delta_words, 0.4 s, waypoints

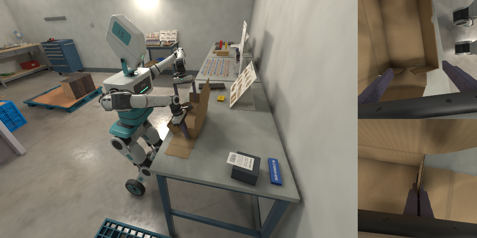R 12 681 802, 29 95 -10, -34 0 -94, 2. L 23 566 1086, 13 97 -18, -92 19 34, 127. Base. Camera 699, -4 57 82, 100 6 0

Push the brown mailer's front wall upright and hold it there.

R left 4 down 20 near 2 tipaway 1 tipleft 2 L right 2 down 34 away 20 tipaway 1 B500500500
